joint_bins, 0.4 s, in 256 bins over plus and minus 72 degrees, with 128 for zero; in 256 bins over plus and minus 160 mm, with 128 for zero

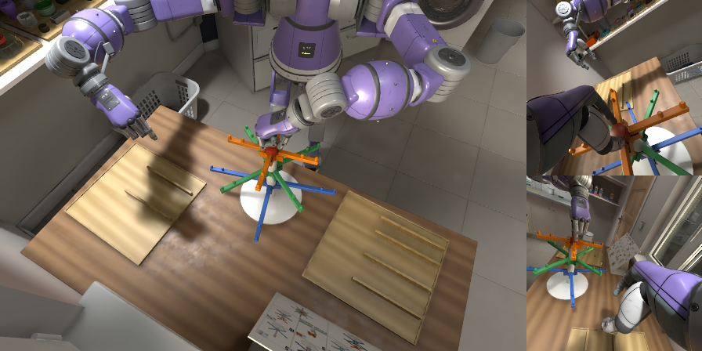R joints 94 74 -61 75 122 -81 -42, 479 -384 316, -11 24 -97, 68 73 10, 29, tips 15 16 125, 15 77 125, 6 43 74, -10 40 66. L joints 110 24 -83 91 105 -63 -25, 468 -64 295, 0 0 -100, 0 100 0, 13, tips 15 -27 124, 15 -66 125, 6 -43 67, -10 -41 60. Torso joints 478. Base. Camera 930 -16 918, -51 -8 -86, -14 99 -1

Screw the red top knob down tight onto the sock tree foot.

128 128 128 128 128 128 128 76 128 128 128 128 128 128 128 128 128 128 128 128 124 111 136 96 145 93 68 0 128 128 128 128 128 128 128 127 128 128 128 128 128 128 128 128
